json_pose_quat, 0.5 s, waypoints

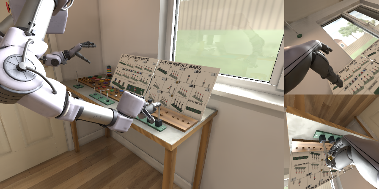R 360 -342 124, 99 17 0, -11 62 -78, 19, tips 15 30 124, 22 64 125, 5 64 125, -11 40 66, -27 38 60. L 288 256 298, 92 -15 -37, -34 20 -92, 96, tips 15 12 123, 26 -105 124, 5 -106 125, -16 -106 122, -40 -102 103. Base. Camera -75 -851 434, 54 76 -35, 82 -57 1
{"right": {"position": [0.360, -0.342, 0.124], "rotation": [0.661, -0.358, 0.611, -0.248], "gripper": 0.019, "thumb": [0.015, 0.030, 0.124], "index": [0.022, 0.064, 0.125], "middle": [0.005, 0.064, 0.125], "ring": [-0.011, 0.040, 0.066], "little": [-0.027, 0.038, 0.060]}, "left": {"position": [0.288, 0.256, 0.298], "rotation": [0.395, -0.490, 0.667, -0.399], "gripper": 0.096, "thumb": [0.015, 0.012, 0.123], "index": [0.026, -0.105, 0.124], "middle": [0.005, -0.106, 0.125], "ring": [-0.016, -0.106, 0.122], "little": [-0.040, -0.102, 0.103]}, "base": [0.000, 0.000, 0.000]}

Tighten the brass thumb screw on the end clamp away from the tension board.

{"right": {"position": [0.360, -0.343, 0.126], "rotation": [0.614, -0.450, 0.543, -0.353], "little": [-0.027, 0.038, 0.059]}, "left": {"position": [0.289, 0.257, 0.299], "rotation": [0.394, -0.490, 0.667, -0.398]}}
